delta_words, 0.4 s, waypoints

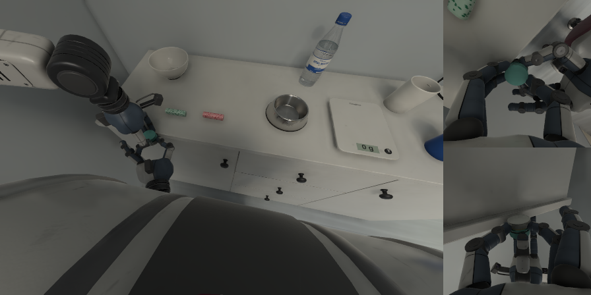R -220 410 236, -32 8 94, -95 0 -32, 24, tips 0 -18 142, 23 78 145, 0 24 143, -23 78 145. L -233 389 243, -2 100 5, 44 6 -90, 29, tips 0 22 144, 23 -20 146, 0 -25 146, -23 -79 145. Camera 405, 0 89 46, 100 0 0

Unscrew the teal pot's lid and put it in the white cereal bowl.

R right 1 down 2 away 5 cw 2 close 17t500531482i500500500m500447469r500500500 L left 1 down 1 cw 7 close 15t500467484i500533484m500533485r500500500
